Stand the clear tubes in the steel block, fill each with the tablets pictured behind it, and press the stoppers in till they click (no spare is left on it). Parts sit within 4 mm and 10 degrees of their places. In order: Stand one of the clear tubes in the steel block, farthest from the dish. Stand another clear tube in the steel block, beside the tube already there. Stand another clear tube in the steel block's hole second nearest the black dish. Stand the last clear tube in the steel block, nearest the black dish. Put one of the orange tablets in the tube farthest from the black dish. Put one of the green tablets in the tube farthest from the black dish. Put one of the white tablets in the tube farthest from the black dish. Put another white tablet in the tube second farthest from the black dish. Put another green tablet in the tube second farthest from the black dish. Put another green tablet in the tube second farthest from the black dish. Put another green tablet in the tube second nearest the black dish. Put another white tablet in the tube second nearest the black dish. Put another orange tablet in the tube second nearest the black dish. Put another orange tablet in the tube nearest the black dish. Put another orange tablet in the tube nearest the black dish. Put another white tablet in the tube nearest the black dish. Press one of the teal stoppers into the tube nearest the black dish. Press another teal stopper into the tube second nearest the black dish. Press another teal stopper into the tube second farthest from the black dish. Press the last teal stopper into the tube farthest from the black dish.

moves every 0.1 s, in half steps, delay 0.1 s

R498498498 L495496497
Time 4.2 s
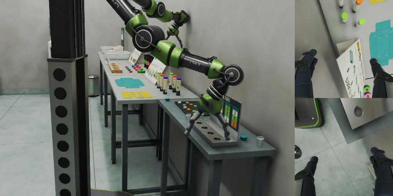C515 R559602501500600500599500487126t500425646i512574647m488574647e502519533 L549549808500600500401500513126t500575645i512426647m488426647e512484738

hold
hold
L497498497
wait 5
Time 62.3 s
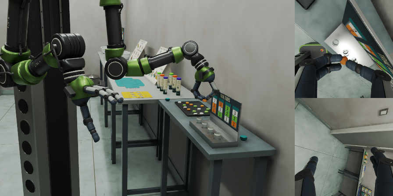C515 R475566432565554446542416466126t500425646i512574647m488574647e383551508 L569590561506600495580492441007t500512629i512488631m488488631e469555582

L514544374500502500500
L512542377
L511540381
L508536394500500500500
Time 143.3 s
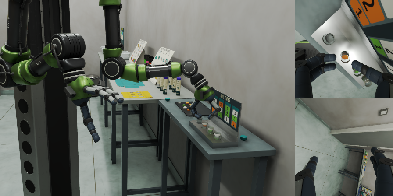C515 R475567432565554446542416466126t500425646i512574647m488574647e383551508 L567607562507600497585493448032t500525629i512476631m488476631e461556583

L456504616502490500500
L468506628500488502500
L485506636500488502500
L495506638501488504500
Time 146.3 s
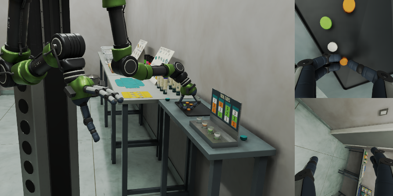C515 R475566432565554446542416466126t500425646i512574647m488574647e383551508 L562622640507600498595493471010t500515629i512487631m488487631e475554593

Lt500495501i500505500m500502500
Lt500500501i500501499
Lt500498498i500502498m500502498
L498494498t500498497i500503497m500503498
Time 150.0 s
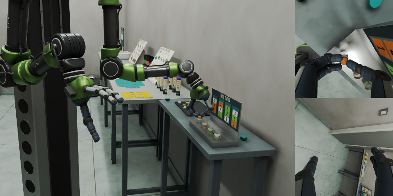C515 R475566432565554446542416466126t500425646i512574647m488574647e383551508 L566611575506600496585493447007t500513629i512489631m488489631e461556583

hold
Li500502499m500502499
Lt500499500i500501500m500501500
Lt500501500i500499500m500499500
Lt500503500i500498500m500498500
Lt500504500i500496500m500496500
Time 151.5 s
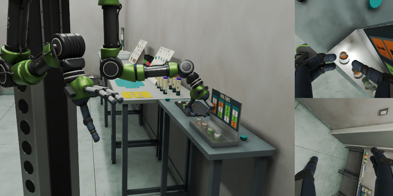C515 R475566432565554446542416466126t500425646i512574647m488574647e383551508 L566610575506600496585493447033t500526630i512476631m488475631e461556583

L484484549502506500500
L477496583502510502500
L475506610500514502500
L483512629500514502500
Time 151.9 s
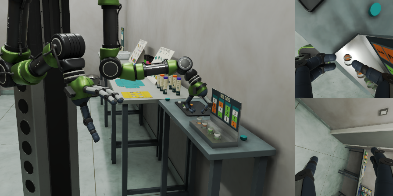C515 R475567432565554446542416466126t500425646i512574647m488574647e383551508 L563608583506600497583494444033t500526630i512476631m488475631e460556582

L493512637502514502500
L508508641502512502500
L516506642503512503500
L517504644501512504500
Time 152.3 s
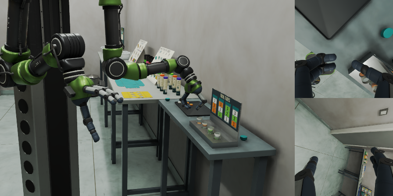C515 R475566432565554446542416466126t500425646i512574647m488574647e383551508 L562610606505600497578494438033t500526630i512476631m488475631e469555586

L511504643500514502500
L503506645500514500500
L498508644502516500500
L498508644502514500500
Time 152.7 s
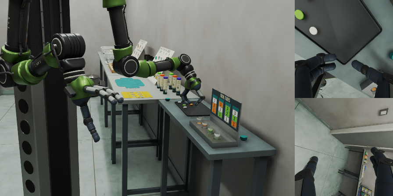C515 R475566432565554446542416466126t500425646i512574647m488574647e383551508 L564611631503600496573495432033t500526630i512476631m488475631e481553596

L502508643500514500500
L502504643500514498500
L503500638500514498500
L500498623500512498500
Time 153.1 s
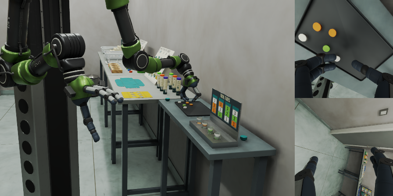C515 R475566432565554446542416466126t500425646i512574647m488574647e383551508 L565613655504600495567494426033t500526630i512476631m488475631e492546613

L500500604500510498500
L497508572
L498516546500504500500
L496516521
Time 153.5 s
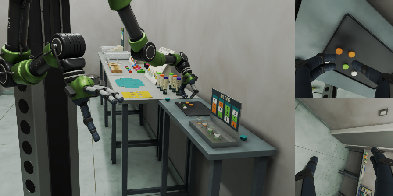C515 R475566433565554446542416466126t500425646i512574647m488574647e383551508 L565614672504600494562493422033t500526630i512476631m488475631e498538625

hold
hold
hold
hold
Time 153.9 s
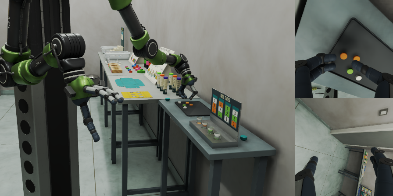C515 R475566432565554446542416466126t500425646i512574647m488574647e383551508 L565616674504600494562493422033t500526630i512476631m488475631e499537627

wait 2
L500516498t500495500i500505500m500505500
L499534496
L499538496t500495500i500505500m500505500
L498528498502500498500t500495500i500505500m500505500
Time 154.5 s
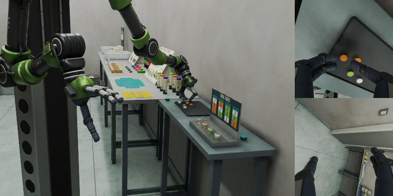C515 R475566432565554446542416466126t500425646i512574647m488574647e383551508 L565620674504600494562493422024t500521630i512480631m488480631e500535628

Lt500495500i500505500m500505500
Lt500495500i500505500m500505500
L498500498t500495500i500505500m500505500
Lt500495500i500505500m500505500
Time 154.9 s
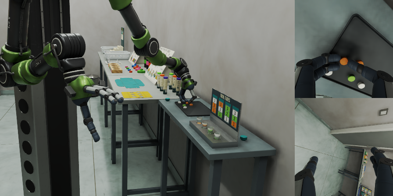C515 R475566432565554446542416466126t500425646i512574647m488574647e383551508 L565622674505600495562493422012t500515630i512486631m488485631e500535629

Lt500495500i500505500m500505500
Lt500501500i500501500m500505500
Lt500498498i500502498m500502498
L498498498t500497498i500503498m500502498
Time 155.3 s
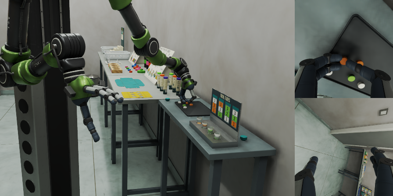C515 R475566432565554446542416466126t500425646i512574647m488574647e383551508 L565622674505600495562493422007t500513629i512488631m488489631e501535629

L498492498i500502498
L497484497t500498499
L497474486
L495466468500498500500i500501499
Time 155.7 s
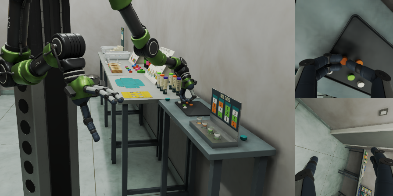C515 R475566432565554446542416466126t500425646i512574647m488574647e383551508 L565620673505600495562493422007t500513629i512488630m488488631e499536627

L495462438500496502500i500501500
L490460408500494502500
L491464383500492502500
L492470371500490502500t500497499
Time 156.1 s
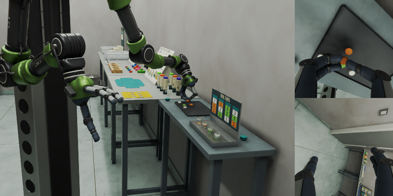C515 R475566432565554446542416466126t500425646i512574647m488574647e383551508 L564614661504600496564494424007t500513629i512488631m488488631e492545614

L495480364500490502500i500502499m500502499
L497486364500490502500
L497490364500490500500t500497498
L497488364500490500500
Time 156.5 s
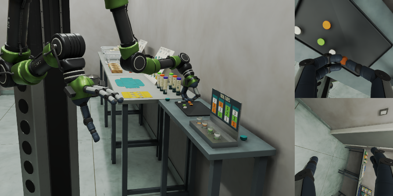C515 R475566432565554446542416466126t500425646i512574647m488574647e383551507 L564611638503600497569496428007t500512629i512488631m488488631e483552599

L495486364500490500500
L495482364500490500500
L493482364500490498500t500498499
L493482364498490498500
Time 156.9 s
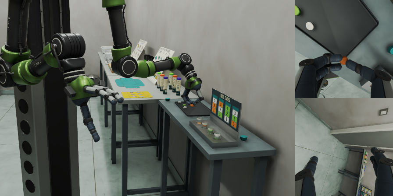C515 R475566432565554446542416466126t500425646i512574647m488574647e383551507 L564609615503600498573496432007t500512629i512488631m488488631e473555588

L493484364498490498500
L495484366498492498500t500497498
L496484368497492497500
L497482374497492497500
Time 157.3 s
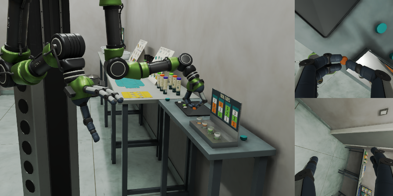C515 R475566432565554446542416466126t500425646i512574647m488574647e383551508 L563606592504600497577495436007t500512629i512488631m488488631e464556583

L498484388497492497500
L500486404498492498500t500498499
L499496431498494498500
L498504453
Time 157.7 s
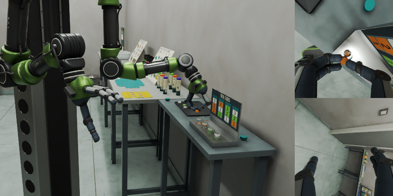C515 R475566432565554446542416466126t500425646i512574647m488574647e383551508 L563604574505600497579494439007t500512629i512488631m488488631e460556583

L497506476
L498504490
hold
hold
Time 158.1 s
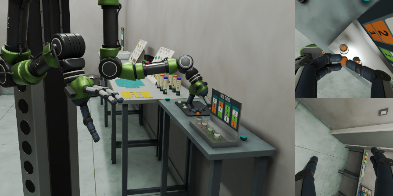C515 R475566432565554446542416466126t500425646i512574647m488574647e383551508 L563605571505600496580493440007t500512629i512488631m488488631e460556583

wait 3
L506508509
L512518518500498498500
L514524519
L510524516
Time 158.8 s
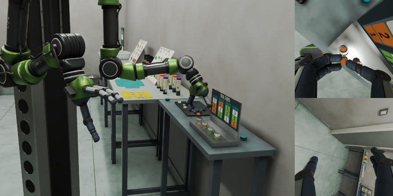C515 R475566432565554446542416466126t500425646i512574647m488574647e383551508 L564607573506600496580493440007t500512629i512488631m488488631e461556583

L504522509
L501518504
hold
hold
